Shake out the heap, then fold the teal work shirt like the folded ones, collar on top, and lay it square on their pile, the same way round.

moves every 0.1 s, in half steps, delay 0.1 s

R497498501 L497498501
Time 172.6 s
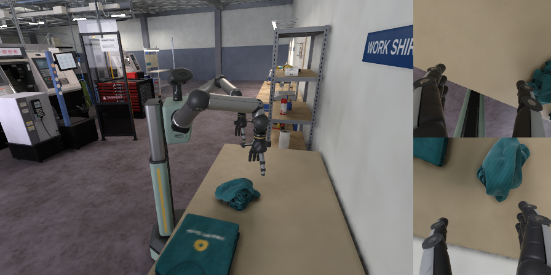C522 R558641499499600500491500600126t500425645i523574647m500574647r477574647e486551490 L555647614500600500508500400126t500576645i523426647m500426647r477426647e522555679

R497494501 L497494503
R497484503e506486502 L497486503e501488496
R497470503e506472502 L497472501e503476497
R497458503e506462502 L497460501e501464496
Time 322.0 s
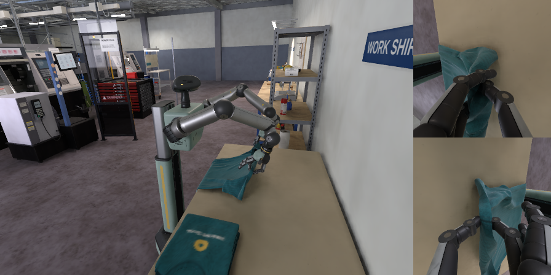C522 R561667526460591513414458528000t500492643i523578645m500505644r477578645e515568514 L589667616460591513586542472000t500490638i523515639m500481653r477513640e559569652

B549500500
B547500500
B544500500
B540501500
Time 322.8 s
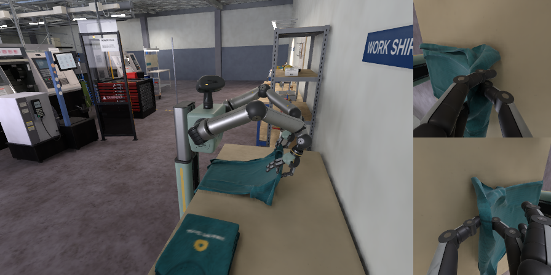C522 R597667515460591513414458528000t500492643i523578645m500505644r477578645e554568501 L626667605460591513586543473000t500489638i523515639m500480653r477513640e598569640

B521500500
B516500500
B511500500
B505500500
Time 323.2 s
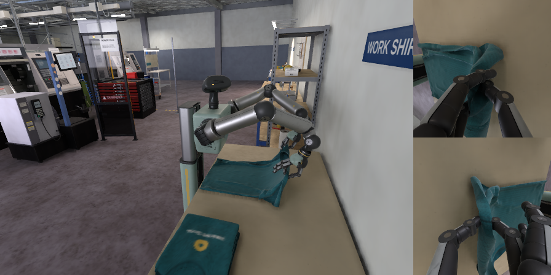C522 R605667512460591513414458528000t500492643i523578645m500505644r477578645e561568499 L633667602460590513586543473000t500490639i523515639m500481653r477513640e605569638

hold
hold
hold
hold
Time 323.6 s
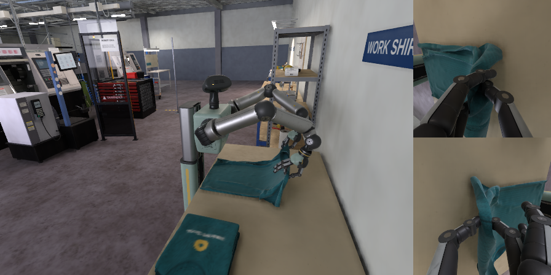C522 R604667512460591513414458528000t500492643i523578645m500505644r477578645e561568499 L633667603460591513586542472000t500490638i523515639m500480653r477513640e606569638

hold
hold
hold
hold
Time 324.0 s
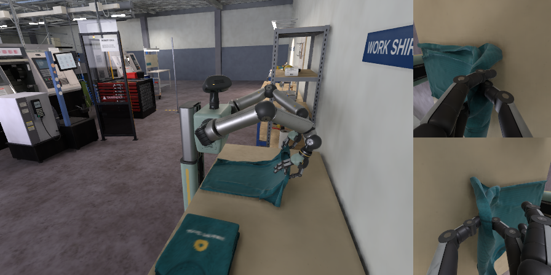C522 R604667512460591513414458528000t500492643i523578645m500505644r477578645e561568499 L633667602460591513586542473000t500490638i523515639m500481653r477513640e606569637

hold
hold
hold
hold
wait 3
